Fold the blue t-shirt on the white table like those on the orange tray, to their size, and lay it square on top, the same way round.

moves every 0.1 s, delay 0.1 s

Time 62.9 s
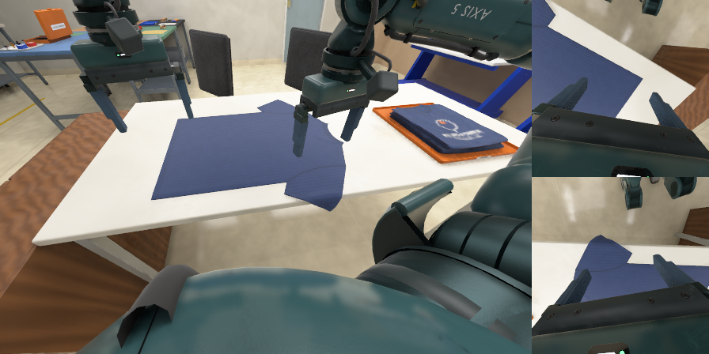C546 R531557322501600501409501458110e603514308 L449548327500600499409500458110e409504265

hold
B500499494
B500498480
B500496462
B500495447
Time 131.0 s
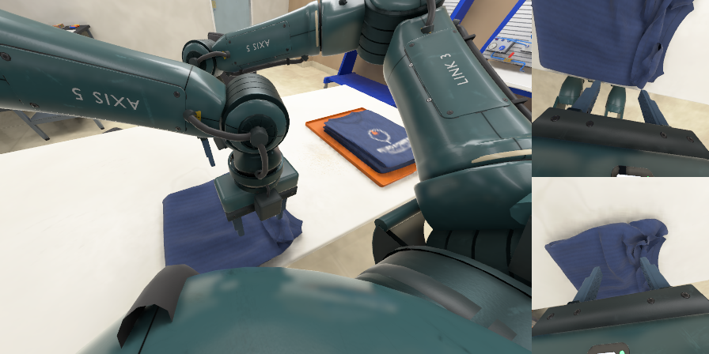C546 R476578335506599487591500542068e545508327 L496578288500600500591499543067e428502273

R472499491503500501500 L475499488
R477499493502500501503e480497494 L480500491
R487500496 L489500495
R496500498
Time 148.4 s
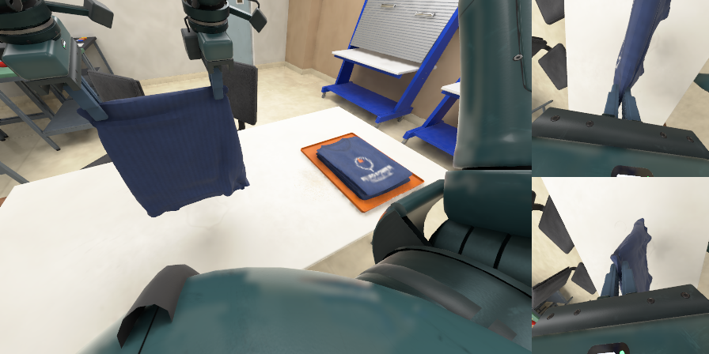C546 R474544353489596524541527413007e550486312 L423544328489597523541526412007e391513255

hold
hold
hold
hold
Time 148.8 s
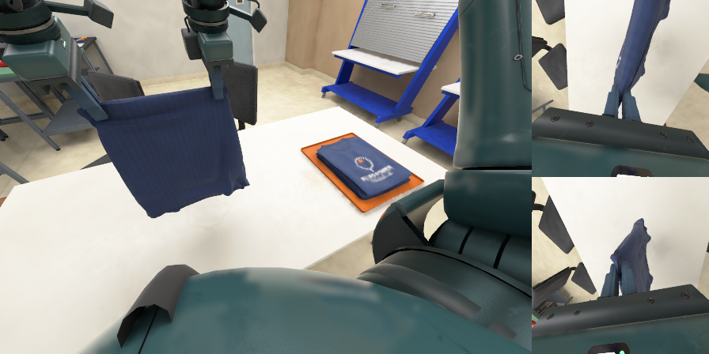C546 R474544353489596524541526413007e550486312 L423544328489597523541526413007e391513255

B500499500
B500497500
B499494500
B499492500
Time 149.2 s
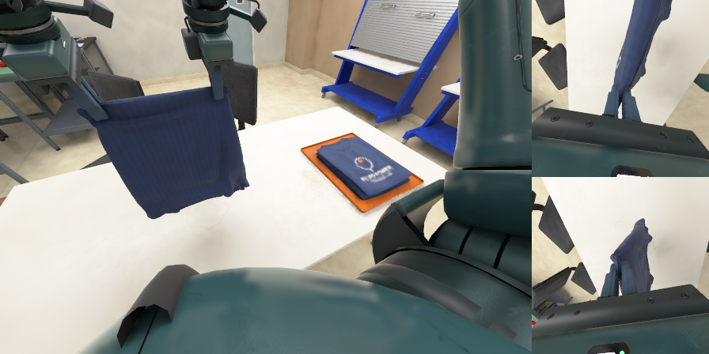C546 R474544353489596524541526413007e550486313 L423544328489597523541526413007e391513255

B499491500
B499489500
B499487500
B499484500
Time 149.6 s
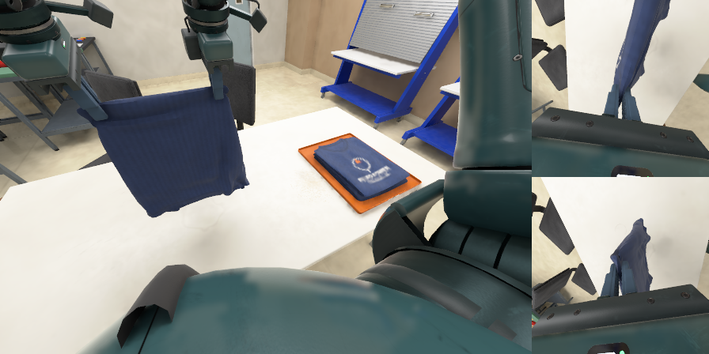C546 R474544353489596524541526413007e550486313 L423544328489597523541526413007e391513255

B499482500
B498480500
B498479500
L500500500 B498478500
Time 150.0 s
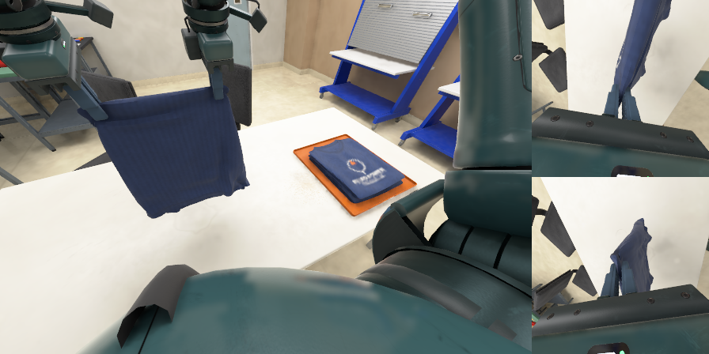C546 R474544353489596524541526413007e550486312 L423544328489597523541526413007e391513255

B498476500
R500500500 B498474499
B497472499
B497470500
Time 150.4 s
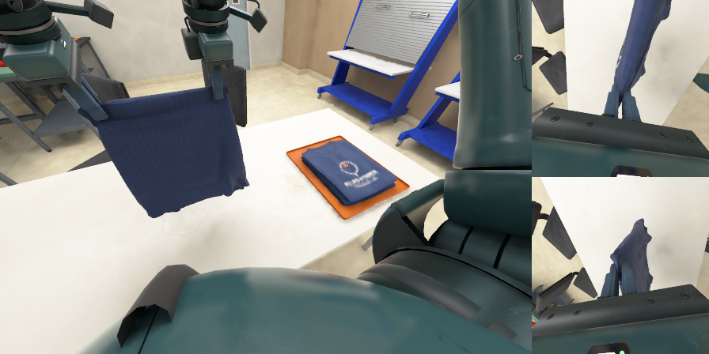C546 R474544353489596524541526413007e550486313 L423544328489597523541526413007e391513255

B497469500
B497468500
B497467500
B497465500
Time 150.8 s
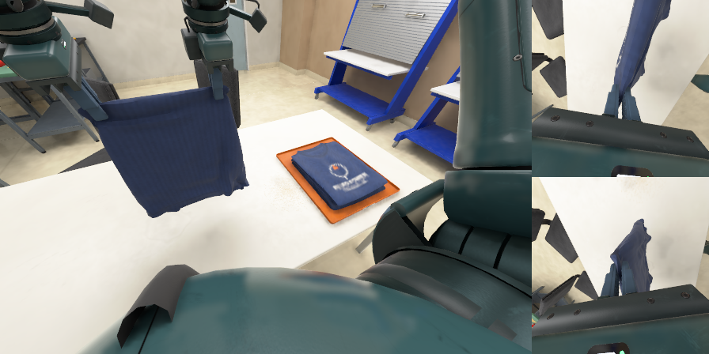C546 R474544353489596524541526413007e550486312 L423544328489597523541526413007e391513255

B497464500
B497463500
B497462500
B497462500
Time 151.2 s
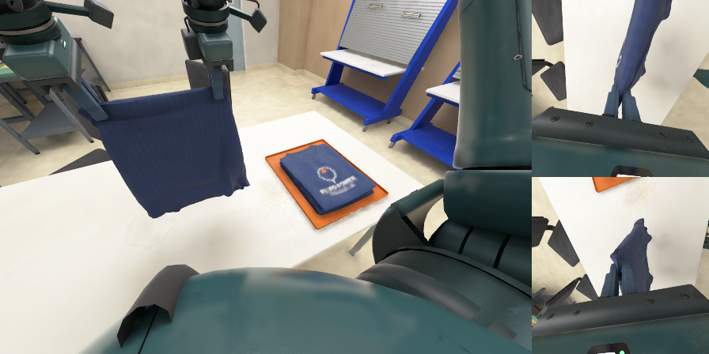C546 R474544353489596524541526413007e550486312 L423544328489597523541526413007e391513255

B496461499
B496461499
B496460500
B497460500
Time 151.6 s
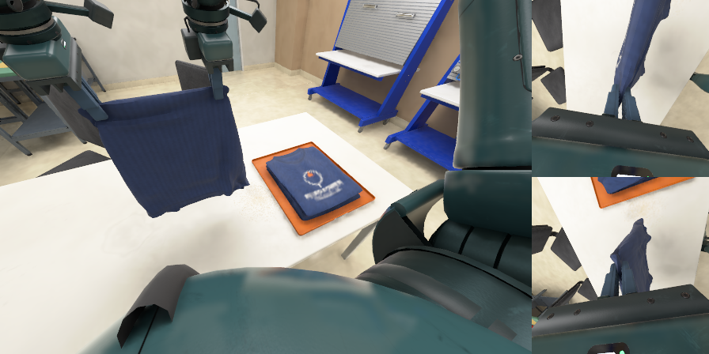C546 R474544353489596524541526413007e550486313 L423544328489597523541526413007e391513255

B497459500
B497459500
B496459500
B496459500
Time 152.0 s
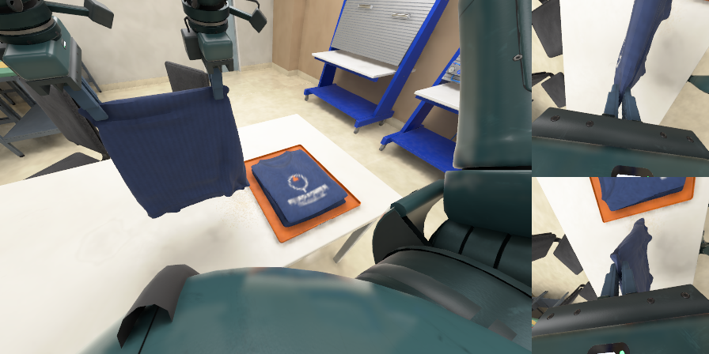C546 R474544353489596524541526413007e550486312 L423544328489597523541526413007e391513255

B496459500
B497460499
B497461499
B496461500
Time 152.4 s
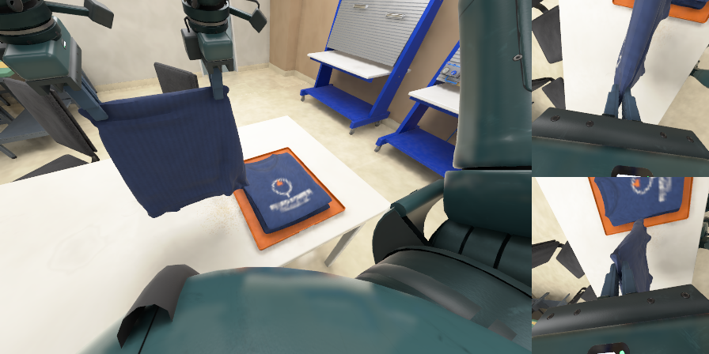C546 R474544353489596524541526413007e550486313 L423544328489597523541526413007e391513255

B496461500
B497462500
B497463500
B497464500
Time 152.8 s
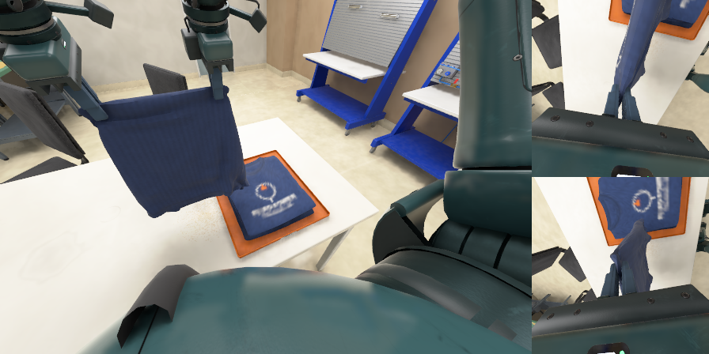C546 R474544353489596524541527413007e550486313 L423544328489597524541526413007e391513255

B497465500
B497465500
B497466500
B497468499
